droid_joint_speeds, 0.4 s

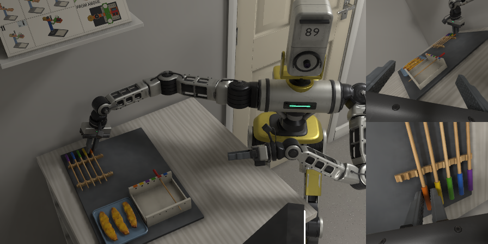R joints 97 111 -96 59 -95 68 -85, 166 -812 30, 20 -32 -93, 51 -78 37, 14. L joints 54 4 -69 112 -138 35 -25, 316 -245 166, 10 -99 -12, -77 -1 -64, 110. Torso joints 307. Base. Camera 1477 -255 1258, -77 -10 -63, -10 99 -4

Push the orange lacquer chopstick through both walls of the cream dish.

[0.00, 0.00, 0.00, 0.00, 0.00, 0.00, 0.00, 1.00, 0.00, 0.00, 0.00, 0.00, 0.00, 0.00, 0.00, 0.00, 0.000, 0.000, 0.000, 0.000]
